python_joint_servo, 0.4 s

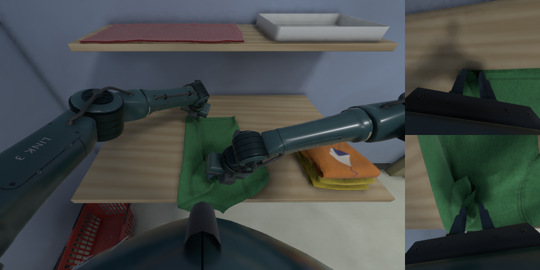R joints 90 33 -110 125 -120 60 -78, 373 -41 815, 25 27 -93, 1 -96 -28, 28. L joints 84 -1 -109 44 66 -58 44, 690 40 813, 54 13 -83, -18 -95 -26, 28. Torso joints 330. Base. Head 0 45. Camera 111 0 1260, 71 0 -71, 0 -100 0
right.servo_j([1.566, 0.584, -1.921, 2.184, -2.092, 1.042, -1.360])
right.gripper.move(0.028)
left.servo_j([1.474, -0.025, -1.898, 0.762, 1.153, -1.017, 0.762])
left.gripper.move(0.028)
torso.move(0.330)
base.move(0.000, 0.000, 0.000)
head.move(0.000, 0.786)

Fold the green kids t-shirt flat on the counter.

right.servo_j([1.590, 0.622, -1.945, 2.204, -2.072, 1.081, -1.399])
left.servo_j([1.455, -0.068, -1.859, 0.706, 1.169, -0.996, 0.752])
